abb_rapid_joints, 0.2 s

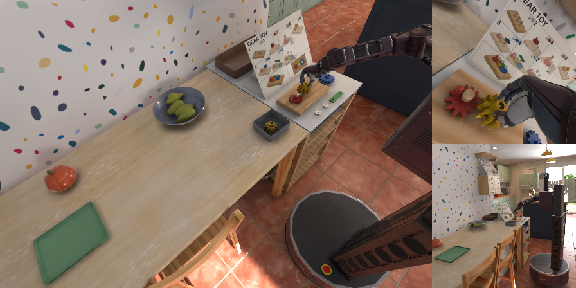R joints 76 46 -95 99 42 -60 70, 565 -163 96, 1 0 -100, 100 -2 1, 17, tips 13 24 104, 20 53 105, 5 53 105, -9 36 47, -18 35 43. Torso joints 626. Base. Camera 54 601 809, 54 -24 -81, -54 -83 -11
MoveAbsJ [76.1,45.9,-95.0,99.3,41.7,-59.7,70.4], vmax, fine, tool0;
g_MoveTo 16.9;
Set_thumb [13.4,23.7,104.2];
Set_index [20.3,53.3,105.2];
Set_middle [5.0,53.1,104.9];
Set_ring [-8.9,36.0,46.6];
Set_little [-18.4,34.9,42.9];
Set_torso [626.0];
Set_base [0.0,0.0,0.0];

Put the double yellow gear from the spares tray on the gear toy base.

MoveAbsJ [75.4,45.7,-95.1,99.0,40.9,-59.3,70.7], vmax, fine, tool0;
g_MoveTo 2.0;
Set_thumb [14.7,34.8,101.1];
Set_index [19.1,46.6,103.2];
Set_middle [4.9,47.7,103.0];
Set_ring [-9.1,36.3,46.3];
Set_little [-18.0,34.9,43.0];
Set_base [-0.1,-0.2,0.0];
